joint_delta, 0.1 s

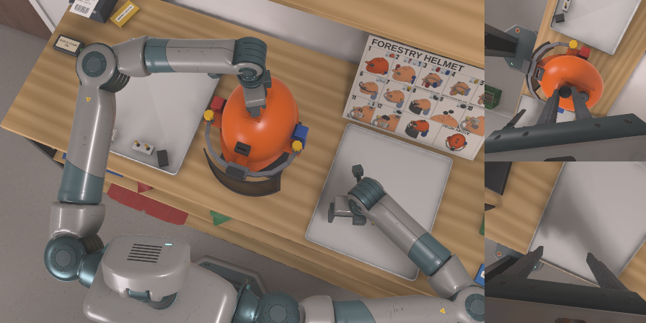R joints 73 72 -80 133 -98 89 46, 425 -360 98, 0 0 -100, 25 -97 0, 111. L joints 108 12 -87 89 107 -96 15, 578 -26 335, 0 0 -100, 89 45 0, 30. Torso joints 698. Base. Camera 28 -255 1657, 28 15 -95, 32 -95 -6

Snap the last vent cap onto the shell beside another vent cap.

L497498499499495505501490 B500500500
